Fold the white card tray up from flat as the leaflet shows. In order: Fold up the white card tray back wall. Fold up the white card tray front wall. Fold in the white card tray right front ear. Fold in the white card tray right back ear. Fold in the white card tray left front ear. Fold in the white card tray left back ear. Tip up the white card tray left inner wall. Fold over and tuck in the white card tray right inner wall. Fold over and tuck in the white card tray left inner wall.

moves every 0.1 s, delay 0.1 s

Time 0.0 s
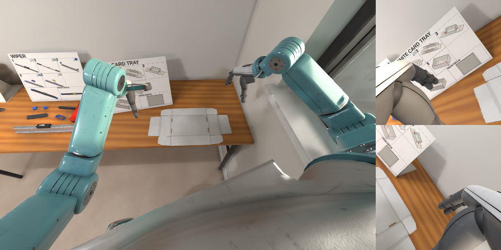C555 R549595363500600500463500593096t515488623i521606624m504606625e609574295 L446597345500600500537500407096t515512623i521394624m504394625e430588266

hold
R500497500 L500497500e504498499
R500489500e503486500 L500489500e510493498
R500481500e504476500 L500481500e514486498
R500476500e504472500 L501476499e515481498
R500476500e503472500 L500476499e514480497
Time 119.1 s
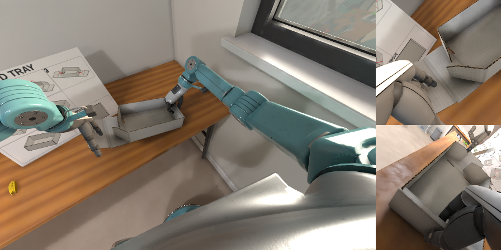C555 R483623359493600497413492452000t517536625i516556623m507545559e546576319 L423599303522594474548467419068t515509624i515397625m506457575e375547238

L475512488504482495500
L481520491504482495500
L489527495503483495500
L495531498503486495500
L498533500502492497500
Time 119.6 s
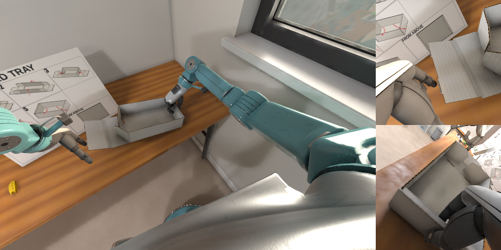C555 R483623359493600497413493452000t517536625i516556623m507545559e546576319 L414607298536593490569466435068t515509624i515397625m506457575e372552226

L500530501e503510501
L501524502e502506503
L500517501
L499510500
hold
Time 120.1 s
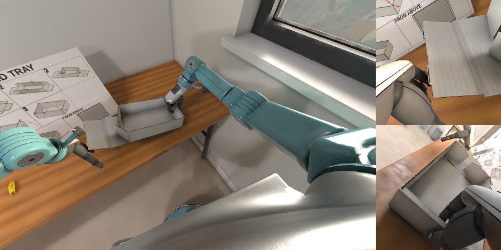C555 R483623359493600497413492452000t517536625i516556623m507545559e546576319 L414619298538592493571466438068t515509624i515397625m506457575e373555226

hold
R500510498499501497500 L493498507499501501500
R499510497500502496500 L486496512499503501500
R498509497501502495500 L483495514499505501500
R498509497501502494500 L484496513500505501500
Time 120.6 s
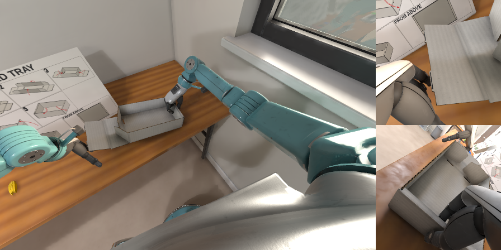C555 R483623359496600498412495453000t517536625i516556623m507545559e546576318 L411618301537593491569466436067t515509624i515397625m506457575e373554227

R498509497501503494500 L490498509500503501500
R498508497501503495500
R498508497501502495500 L499501501
R498508497501502495500
R498507497501502495500
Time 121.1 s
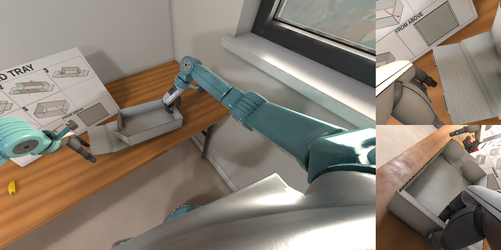C555 R482623358504600502410505456000t516536625i516556623m507545559e546576318 L407617303535593489567467434068t515509624i515397625m506457575e373554227

R498507498501502495500i501498500
R499508498
R500509498
R501509499499501499500i500497499
hold
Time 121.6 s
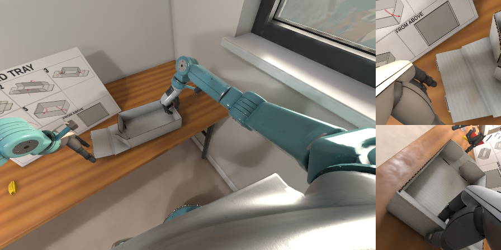C555 R481623358509600504410510458000t516536625i517556623m507545559e545576318 L407617303535593489567467434068t515509624i515397625m506457575e373554227

hold
R500509498500500497500
R499509498501500494500
R498508498502501493500
R499508498502501493500
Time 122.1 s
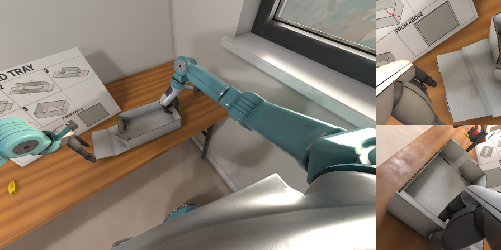C555 R481623358513599506410514459000t516536625i517556623m507545559e544576318 L407618303535593489567467434067t515509624i515397625m506457575e373554227

Rt502515495
hold
hold
R500505501499499500500
R499503502498499501500t501511496i500498499m500500502
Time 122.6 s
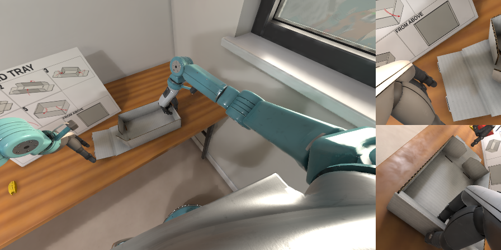C555 R481623358518598508411519459000t516536625i517556623m507545559e543575318 L407617303535593489567467434068t515509624i515397625m506457575e373554227

R499503502499500500500t500504499i500499500m500500501
R499503501501501498500t500499500i501500500
R500503500501501496500t500498500i500501500 L500500500
R500503499501501496500t499500500i500500499
R500502499501501496500t500499500i500501500
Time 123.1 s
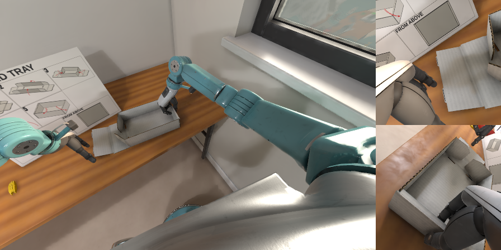C555 R480623358520598508411521460002t516534625i517557623m507546559e542574318 L407617303535593489567467434068t515509624i515397625m506457575e373554227

R500502499501500497500t500497500i500504501m500499502
R500501500501500498500t500490499i499509501m500497504
R499501499501500498500t500495499i499506501m499498508
R499502499501501497500t500493499i499509501m499499508
R499502499501500497500t500497500m499500510
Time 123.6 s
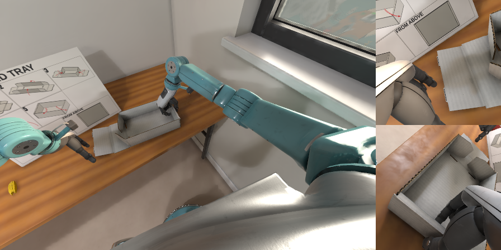C555 R480624357525596510412527461013t516526624i516566624m506543567e540574318 L407617303535593489567467434067t515509624i515397625m506457575e373554227

R499501500501500498500t500495500i500507501m500500505
R498500499501500498500i500504501
R498501499501500498500t500496500i500503500m500501502
R498501499501500498500t500497500
R499501499501500498500t500496500i500503500
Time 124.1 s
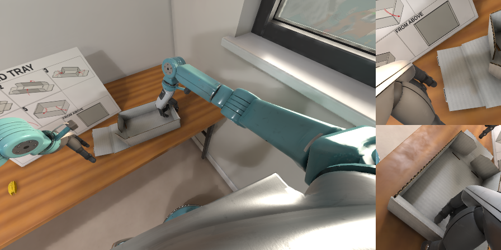C555 R480624357529595512413531461023t515521624i516574625m506543573e539573318 L407618303535593489567467434067t515509624i515397625m506457575e373554227

R499501499501500498500m500500501
R498501499501500498500t500495500i500504500
R498501499t500497500 L500501500
R498502499501500499500t500496500i499506500 L499504500501502498500
R499503499501500498500i499506500 L498506499502503496500
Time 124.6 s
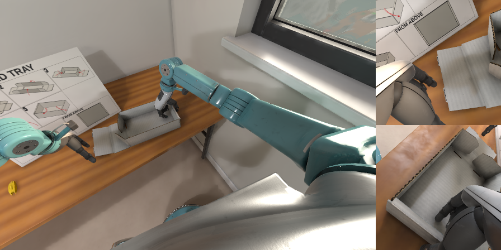C555 R479625357531594513414534462029t515515624i516576625m506543574e537573318 L407618303536593489566466433068t515509624i515397625m506457575e373554227

R499507499i499507500 L497507498503504496500
R500511499i499509500 L497508499504504495500
R501511500i499511501 L498509499503504495500
Ri499513501 L498507500503504495500
Ri499515502 L498505500
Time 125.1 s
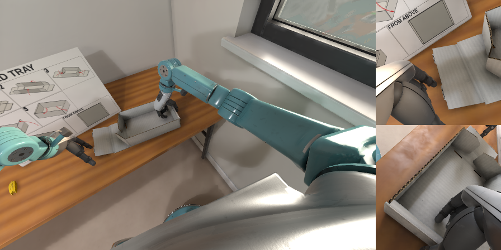C555 R478625357531594514414534462030t515513624i516573624m506543574e536573318 L406622303543590492558465427067t515509624i515397625m506457575e372555222

Rt500499501i498517502 L499502500501501499500
Ri498519501
Ri498520501
Ri498522500
Ri498523500
Ri498524500
Rt500501499i498525499
Ri497527499
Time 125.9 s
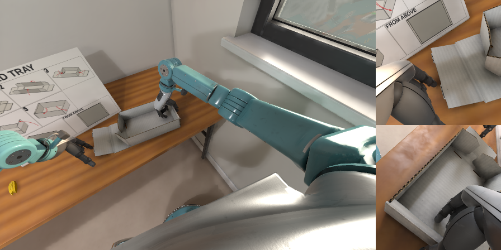C555 R478625357531594513414534462031t515513624i516575625m506543574e536573318 L406622303544590492557465426067t515509624i515397625m506457575e372555221

Ri497527498
Ri497528498
Ri497529497
Ri497530497 L499501502
R500514499i497531496 L498502506500503499500
R500517499i497532496 L498503511501506498500
R500518499i497533496 L501504513503507497500
Ri497534496 L507503512505507496500
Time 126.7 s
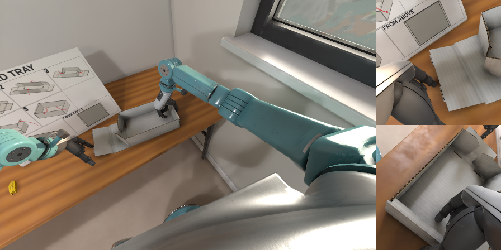C555 R478625357531594513414534462030t515513624i516575625m506543574e536573318 L406623305545589491553466422067t515509624i515397625m506457575e373556224

Ri497536495 L514503512505507496500
Ri497537495 L519503513504507498500
L523504513502507499500
Ri497539495 L522505511500507501500i505501501
Ri497539495 L513503507500504501500e503500511
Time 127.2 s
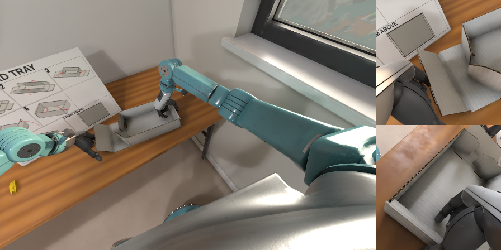C555 R478625357531594513414533462030t515513624i516575624m506543574e536573318 L413624310546588492543469415068t515509624i514397624m506457575e374558228

L509501506i502501500
L506497505500503500500
Ri497539494 L503493504500504501500i501500500
L502490503501504502500i501499500
L503488504501504503500
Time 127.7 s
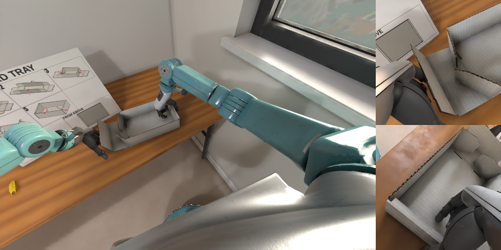C555 R478625357531594513414534462031t515513624i516575624m506543574e536573318 L417622312544589490539471413067t515510624i516398625m506457575e375557230

Ri497540494 L506486505502503505500
L510486506505502507500
L513487506506501507500i503500500
Ri496540494 L515488507506500506500i504501500
L516488508506500505500i506502501
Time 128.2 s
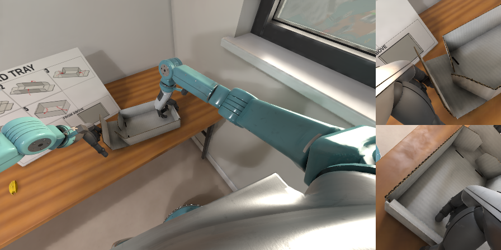C555 R478625358531594514414534462031t515513624i516575624m506543574e536573318 L420616313534594494541479411068t515510624i511397624m506457575e375556233

L515489508505501505500i507504502
Ri498533494 L511490506502501504500i505505502
R502518499i498532494 L509489506499501503500i504506502
Ri499531495 L507488506498500503500i502506502
Ri499530495 L506487506498500503500i501506501
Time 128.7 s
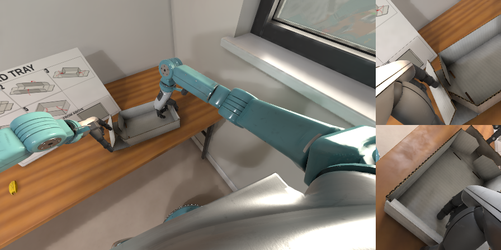C555 R478625357530595513414532461034t515513624i514582624m506543574e536573318 L426610316527596498542486410065t515510624i518403626m506457575e377556238

Ri499529496 L503491504i500505501
Ri499528496 Li498496499
Ri499527497 L499501502i497491498
Ri499526497
Li499495499
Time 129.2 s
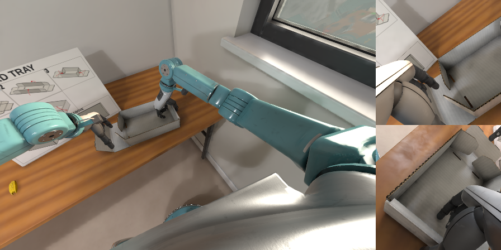C555 R478625357529595513413532461034t515513624i515582625m506543574e536573318 L428607317525597497542486410066t515510624i516401625m506457575e378555240

Ri499526497
Ri500525497
hold
L498502503
hold
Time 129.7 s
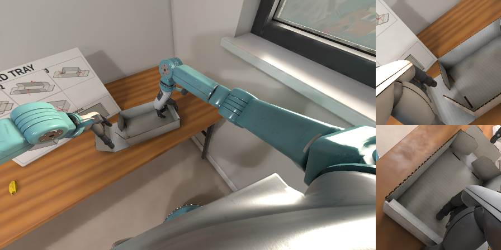C555 R477625357529595513413532462034t515513624i515581625m506543574e536573318 L428607317525597497542486410068t515510624i515397625m506457575e378555240

L499501502
Ri499525497
hold
R503511499t500498500i499527496 L490499498499499499500
R503494499i500527496 L472495492498498496500e488489478
R502476499500500497500i500526496 L458495486497497493500e484486465
R500462499499501501500i500509498 L454503481496497491500e486489461
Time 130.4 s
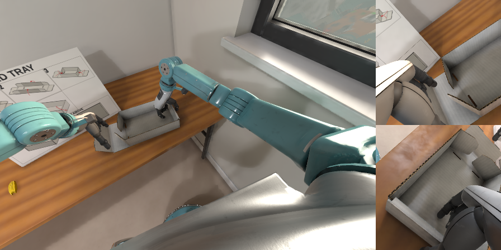C555 R479622356531594513414534461046t515512624i514603623m506543574e538572318 L420605313528596496544483412068t515510624i515397625m506457575e374551231

R495458496498502506500i500483503 L461516483496497491500
R486467491497502509500i500477503 L474534490496496492500
R475477486496502511500i501482502 L485542496496496492500
R468487481495503512500 L493538498497496492500
R468494481495503512500i500497500 L497525500498497494500
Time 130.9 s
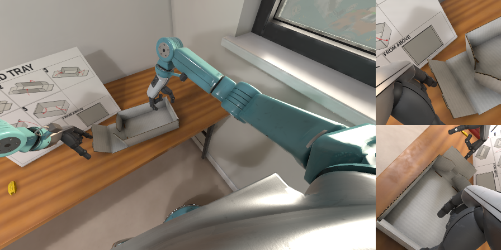C555 R471605352518598507409519463038t515511624i515585625m506543574e537571319 L406618308543590491545470416068t515510624i515397625m506457575e373554223

R475497485495503512500 L499512500499498497500
R484498490496502510500i500499500
R493500495498501506500
L500500500500500500500
hold
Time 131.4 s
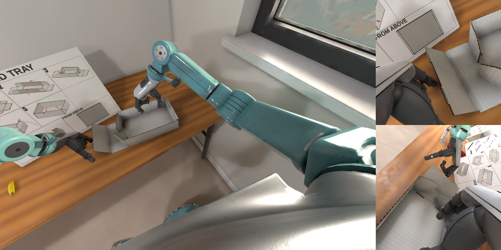C555 R461603346502600501406502466037t515511624i515583625m506543574e536574317 L406622308547588491546467418068t515510624i515397625m506457575e373555223

hold
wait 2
R501500500 L501500499
R501500499 L502499499
hold
L500500500
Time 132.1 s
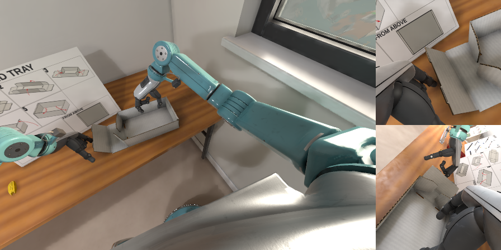C555 R461603345502600501406502466036t515511624i515583625m506543574e536574317 L406622307547588491546467418068t515510624i515397625m506457575e373555223

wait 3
Rt500496501i501504501m500500505
Rt500489501i502512501m499505523
Rt500483500i504515500m498528543
Rt500483499i505514499m498551543
Rt500487498i504510498m499556524
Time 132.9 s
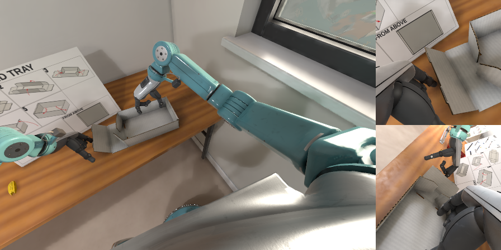C555 R461603345502600501406502466065t515497625i518597626m505559611e536574317 L406622307547588491546467418068t515510624i515397625m506457575e373555223

Ri502507498m500531506
Rm500516499
hold
R496500498499500501500t500502501i500499501m500502500
R482501489498501505500
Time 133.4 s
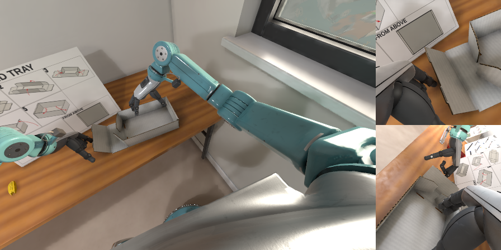C555 R461603345502600501406502466096t515488623i521606624m504605625e536574316 L406622307547588491546467418068t515510624i515397625m506457575e373555223

R467501479497502510500
R459501474496502512500
R458502474496503512500
R459505475496503512500e487509486
R463512476496502511500e493506491
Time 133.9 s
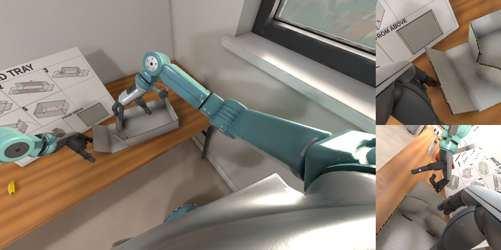C555 R442604334485599495406484470096t515490624i521602625m504604625e528580310 L406622307547588491546467418068t515510624i515397625m506457575e373555223

R475527483498501507500e499505495
R487539491e500507494
R495538497500500501500e501505496
R498529499e501502498
R500520501e501502499
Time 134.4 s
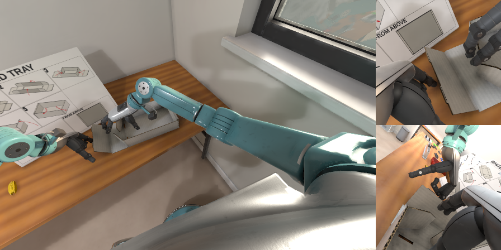C555 R432619328476597492407475472096t515490624i521602625m504604625e528582307 L406622307547588491546467418068t515510624i515397625m506457575e373555223

R501515501e500502498
R501512500e500501499
R500509500t500502501i500499500m500497500e501500500
R502507501500501501500t500506501m500498500e504502500
R504507502499503501500t501512503i500496501m500497500
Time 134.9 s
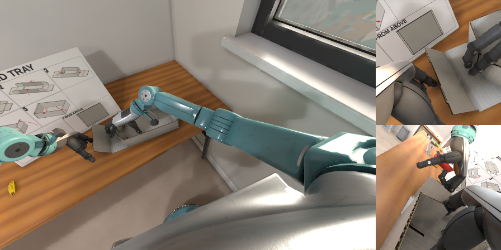C555 R432624328476597493407475472096t515489623i521600626m504603625e528582308 L406622307547588491546467418068t515510624i515397625m506457575e373555223

R505508502499503502500t501524504i500491502m500493501
R504508502499503502500t501533503i500486502m500490501
R503509501499503503500t501531502i500488501
R502509500499503504500t501525500i500493500m500495500
R503509501498503504500t501517498i500498498m500496499
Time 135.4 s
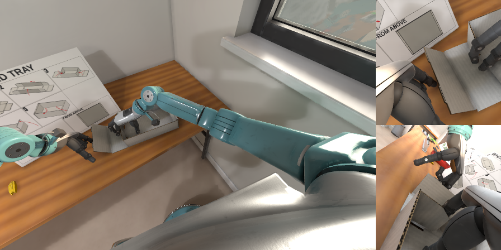C555 R434624329475597494406475476062t515510627i521581629m504593626e530583308 L406622307547588491546467418068t515510624i515397625m506457575e373555223

R503508501498503504500t502517495i500493495m500489498
R502506500499503503500t501503498i500499496m500493499
R502504501500504503500t500494500i500504499m500498500
R503502502500504503500t499486501i500509500m500503500
R505503502499503502500t499488501i500502500m500497501
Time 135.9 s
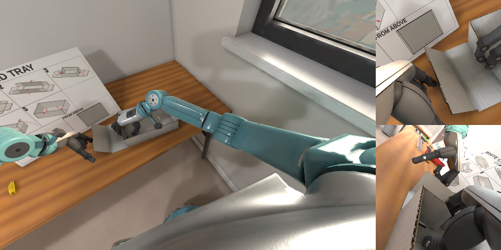C555 R435625330470595495406469483039t516527624i521578626m504585625e535587306 L406622307547588491546467418068t515510624i515397625m506457575e373555223

R505503502499503501500t499483501i501505499m500499500
R504504502500504501500t499486501i501501500m500496500
R505505503500504502500t499480501i500505500m500502500
R505506503499504502500t500479500m499503500
Rt500478500
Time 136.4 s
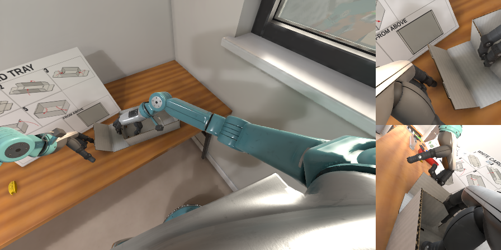C555 R436625331466594496407466488049t515519624i521584626m505584625e538589306 L406622308547588491546467418068t515510624i515397625m506457575e373555223

R503507501t500478499m499503500
Rt500476499
Rt500476499
Rt501478498
Rt500486500
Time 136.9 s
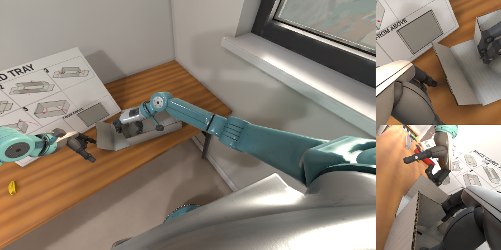C555 R436624331465594496407465490060t515511624i521585626m504587625e538589306 L406622308547588491546467418068t515510624i515397625m506457575e373555223

Rt500499500i500497500m500498500
Rt500506501i500494500m500496500
Rt501514499i500488499m500493499
R503510500t501517498i500486499m500491499
R502509500500501501500t501512498i500492499
